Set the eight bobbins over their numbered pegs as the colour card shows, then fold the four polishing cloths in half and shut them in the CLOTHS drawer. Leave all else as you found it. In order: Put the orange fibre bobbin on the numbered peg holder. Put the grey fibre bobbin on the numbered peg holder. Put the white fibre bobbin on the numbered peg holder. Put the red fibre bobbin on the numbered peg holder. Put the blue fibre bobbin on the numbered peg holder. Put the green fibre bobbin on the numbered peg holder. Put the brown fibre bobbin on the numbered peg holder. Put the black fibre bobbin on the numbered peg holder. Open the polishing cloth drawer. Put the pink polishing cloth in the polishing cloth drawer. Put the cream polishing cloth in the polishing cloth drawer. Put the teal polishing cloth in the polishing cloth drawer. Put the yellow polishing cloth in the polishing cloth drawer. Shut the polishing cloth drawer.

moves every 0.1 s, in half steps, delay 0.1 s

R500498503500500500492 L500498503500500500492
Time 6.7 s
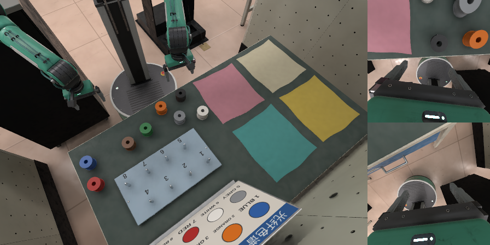C565 R385687365499600501407500463110e312609417 L488677396500600500407500464110e478623489

R500482503 L501490502
R500456503500500500490 L501474502500500500486
R500432500 L501460502
R501420502499500498493 L500454503500500500493
R501422502 L500456503
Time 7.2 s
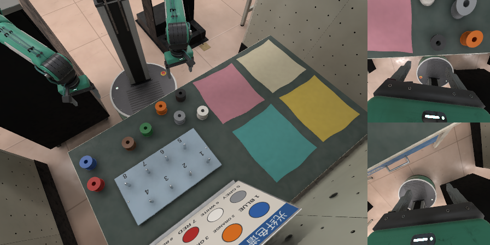C565 R385677365500600500407500463085e310608417 L488672396500600500407500464085e479623489

R500430503 L501460502
R500452503 L501472502
hold
hold
hold
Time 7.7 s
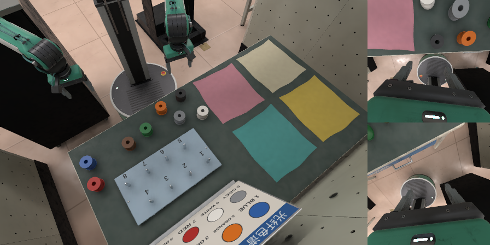C565 R385665365500600500407500463085e307606415 L488665396500600500407500464085e479623488

R501498502
L500498503
R501496504
L499498506
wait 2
R501498502 L501498502
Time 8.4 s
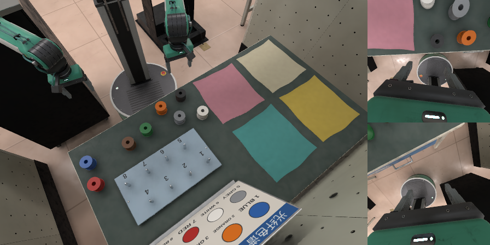C565 R385664366500600500407500463085e307606415 L488665397500600500407500464085e479623488

B501500500
B506497503
B516492508
B527486513
R499502493500500500500 B537482517
B547478521
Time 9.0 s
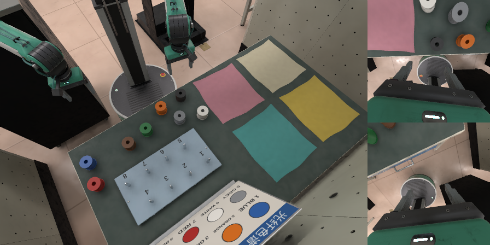C565 R387664360500600500408500461085e308606406 L489664393500600500408500462085e479623483

B554475525
B559472527
B561471529
B561472529
B561472528
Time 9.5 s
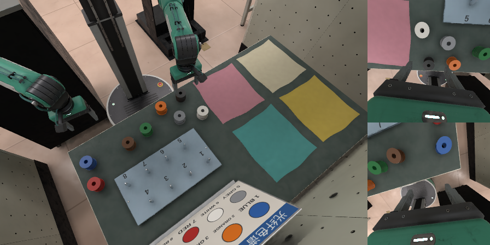C565 R397664327500600500412500453085e314606367 L496665369500600500411500454085e477623459

B556474526
B550476524
B543480520
B533484515
B523489511
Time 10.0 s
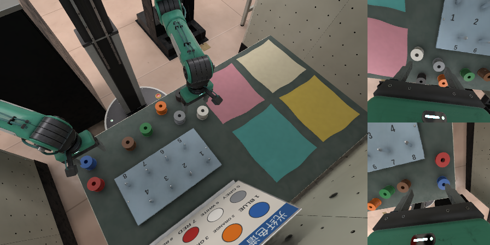C565 R411665296500600500416500446085e324606329 L505665347500600501416500446085e478623436

B511494506
hold
hold
hold
hold
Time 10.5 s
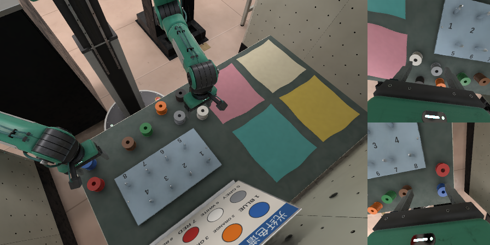C565 R414664290500600500417500444085e327606321 L507664343500600500417500444085e479623431

hold
hold
hold
hold
hold
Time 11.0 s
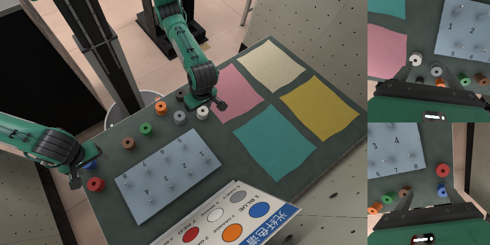C565 R414664290500600500417500444085e327606321 L508665343500600500417500444085e479623430

hold
hold
hold
hold
hold
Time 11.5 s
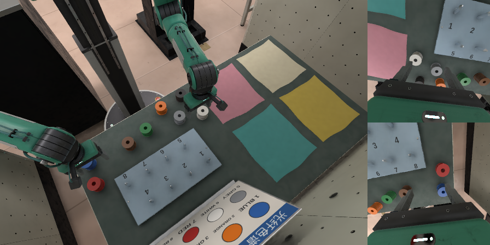C565 R414664290500600500417500444085e327606321 L508665343500600500417500444085e479623430

Re502506499 Le502506496
L500498503
Re502508496 Le502510496
hold
Re502510496 Le502512496
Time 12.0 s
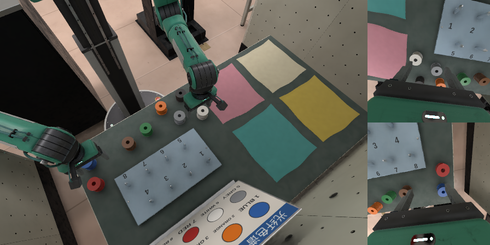C565 R414664290500600500417500444085e327607321 L508665343500600500417500444085e479624430

hold
Re502512496 Le504514495
Re501512494 Le504514495
R500498503e501516494 Le504518495
Re501514494 Le502516493
